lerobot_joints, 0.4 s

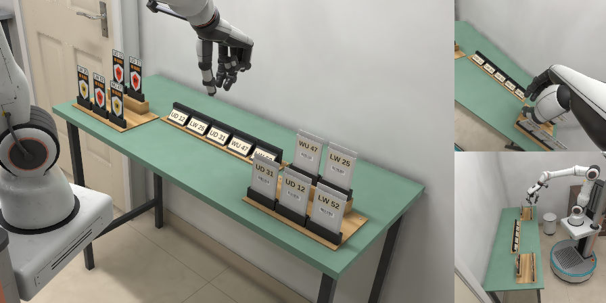R joints 45 -17 121 16 53 -64, 446 -252 314, 4 -1 -100, 98 -20 4, 25, tips 21 44 177, 33 89 178, 9 89 178, -14 57 94, -31 56 85. Torso joints 492. Base. Camera -580 -690 770, 81 32 -50, 39 -92 5
{"j1.pos": 45.4, "j2.pos": -16.9, "j3.pos": 121.1, "j4.pos": 15.8, "j5.pos": 52.9, "j6.pos": -63.5, "grip.pos": 18, "thumb_x.pos": 21.4, "thumb_y.pos": 43.5, "thumb_z.pos": 177.0, "index_x.pos": 33.3, "index_y.pos": 89.3, "index_z.pos": 178.0, "middle_x.pos": 8.7, "middle_y.pos": 89.4, "middle_z.pos": 178.1, "ring_x.pos": -14.0, "ring_y.pos": 57.0, "ring_z.pos": 94.0, "little_x.pos": -30.6, "little_y.pos": 55.6, "little_z.pos": 84.8, "t1.pos": 491.6, "forward.pos": 0.0, "left.pos": 0.0, "turn_left.pos": 0.0}

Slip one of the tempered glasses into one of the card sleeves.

{"j1.pos": 32.3, "j2.pos": -15.2, "j3.pos": 120.8, "j4.pos": 8.4, "j5.pos": 43.4, "j6.pos": -41.7, "grip.pos": 18, "thumb_x.pos": 21.5, "thumb_y.pos": 43.5, "thumb_z.pos": 177.1, "index_x.pos": 33.3, "index_y.pos": 89.6, "index_z.pos": 178.3, "middle_x.pos": 8.6, "middle_y.pos": 89.6, "middle_z.pos": 178.2, "ring_x.pos": -14.0, "ring_y.pos": 57.0, "ring_z.pos": 94.3, "little_x.pos": -29.8, "little_y.pos": 55.5, "little_z.pos": 84.7, "t1.pos": 491.6, "forward.pos": 0.0, "left.pos": -0.1, "turn_left.pos": 0.0}
